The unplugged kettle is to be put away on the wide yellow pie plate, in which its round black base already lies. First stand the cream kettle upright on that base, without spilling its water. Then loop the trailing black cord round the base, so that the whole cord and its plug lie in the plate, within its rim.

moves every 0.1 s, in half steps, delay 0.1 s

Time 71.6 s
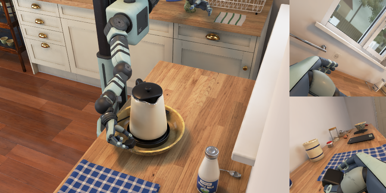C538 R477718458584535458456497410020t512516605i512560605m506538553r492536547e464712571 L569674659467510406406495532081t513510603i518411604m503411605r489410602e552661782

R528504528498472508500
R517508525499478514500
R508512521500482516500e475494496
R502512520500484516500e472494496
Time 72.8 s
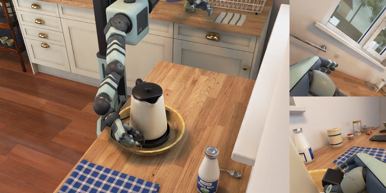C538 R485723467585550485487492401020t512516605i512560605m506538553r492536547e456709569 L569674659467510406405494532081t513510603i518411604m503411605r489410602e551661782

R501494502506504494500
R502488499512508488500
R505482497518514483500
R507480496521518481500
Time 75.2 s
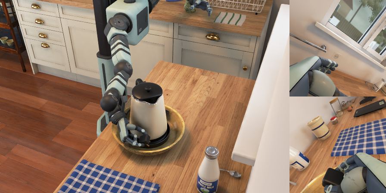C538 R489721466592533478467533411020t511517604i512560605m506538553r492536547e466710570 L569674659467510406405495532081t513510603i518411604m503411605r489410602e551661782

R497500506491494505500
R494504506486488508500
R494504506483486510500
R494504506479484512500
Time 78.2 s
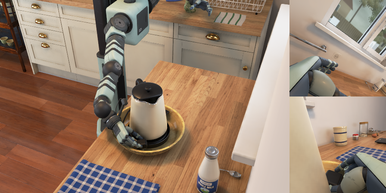C538 R486728469582556489496486401023t512515605i512563606m506538553r492536546e453708569 L569674659467509406406494532081t513510603i518411604m503411605r489410602e552661782

Rt500494499
Rt500493500i500502500
R498496504t500492500
R498484504t500492500i500499500
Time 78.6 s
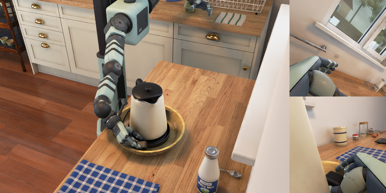C538 R486728469582556489496486401025t512514604i512567605m506538553r492536546e453708569 L569674659467510406406494532081t513510603i518411604m503411605r489410602e551661782

R495468503t500492500i500499500
R489454502502506499500
R484450500506514499500t501496500
R480456498511522498500t500503500m500499504r500499503
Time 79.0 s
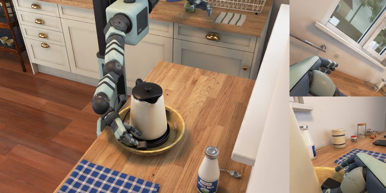C538 R484722468582556487493487401032t512507604i512566605m506538553r492536547e454708569 L569674659467510406406495532081t513510603i518411604m503411605r489410602e551661782

R474464495512528497500t501505500i501500500m500500505r500499504
R469468495514530496500t501506500m500500505r500499504
R469470495514530496500m500500505r500499505
R472472496512526497500t500502500r500499504
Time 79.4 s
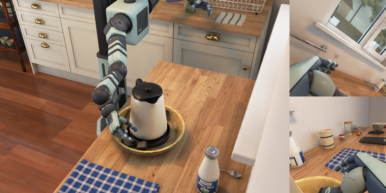C538 R479714466579556476474497404028t513512604i513566605m506538558r492535551e459710570 L569674659467510406405494532081t513510603i518411604m503411605r489410602e551661782

R477476497509522499500m500499503r500499504
R483482498506516499500
R488488500504510500500
R494492501502506499500
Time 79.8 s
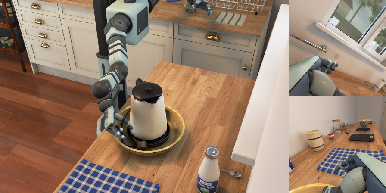C538 R474710465576557469460503409026t513513604i513566605m506537562r492534555e460710570 L569674659467510406405495532081t513510603i518411604m503411605r489410602e551661782

hold
hold
hold
R481490507502508503500t500496500i500504500
R460482512504520507500t500493500i500507500
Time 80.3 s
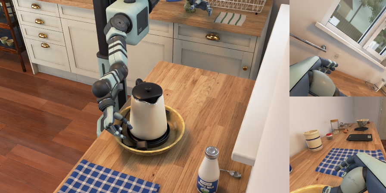C538 R474710465576557468458504409026t513513604i513566605m506537562r492534555e460711570 L569674659467510406406494532081t513510603i518411604m503411605r489410602e551661782

R436470517506532510500t500490500i500510500
R422464525509540511500t500489500i500511500
R409458539509546511500t500489500i500511500
R410460555510548513500t500489500i500511499
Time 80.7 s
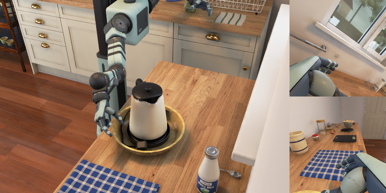C538 R462705467564563456440504420041t513503604i513576605m506537562r492534555e457714571 L569674659467510406406494532081t513510603i518411604m503411605r489410602e551661782

R415464573511546510500t500490499i500509498
R424468584510544508500
R428472591511542507500
R431474592511540507500
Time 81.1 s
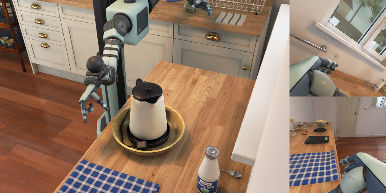C538 R444698480542570442417504444059t512490604i512588604m506537562r492534555e443720574 L569674659467510406406495532081t513510603i518411604m503411605r489410602e551661782

R435474587511538507500
R441476581509536507500e417474521
R450480569508530505500
R459482557508524505500
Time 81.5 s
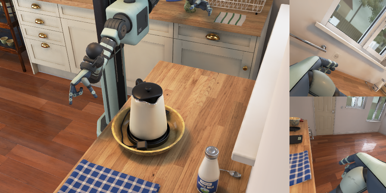C538 R430694498522576439405502469061t512490603i512589603m506537562r492534555e426718578 L569674659467510406406495532081t513510603i518411604m503411605r489410602e552661782

R468488540506518503500
R477492528504512502500
R487494517501506502500
R493496509
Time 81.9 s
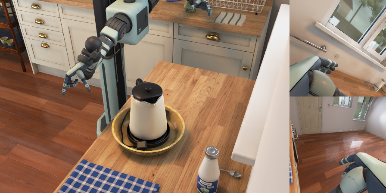C538 R423691507512578439402501482061t512490603i512589603m506537562r492534555e419715581 L569674659467510406406495532081t513510603i518411604m503411605r489410602e552661782

hold
hold
hold
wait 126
R510504506501494502500t500502501i500492502
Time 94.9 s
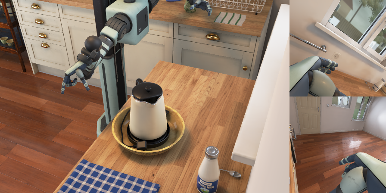C538 R423691507511579439401500483061t512490603i512589603m506537562r492534555e418715581 L569674659467510406406495532081t513510603i518411604m503411605r489410602e552661782

R524512509502486503500t500505501i500488502
R540520513503476505500t500509501i500487501
R551524516503470505500t500511501i500488500
R559528517504464507500t500509501i500489500
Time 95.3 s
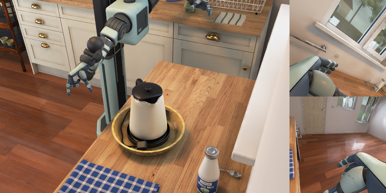C538 R427694509515580442403498474051t512494604i513578605m506537562r492534555e420718582 L569674659467510406405495532081t513510603i518411604m503411605r489410602e552661782

R563530516504462507500t500506499i500489500
R563530516504462507500t500505498i500489500
R563530516504462507500t500507499i500489500
R563532516504462507500t500509500i500489500
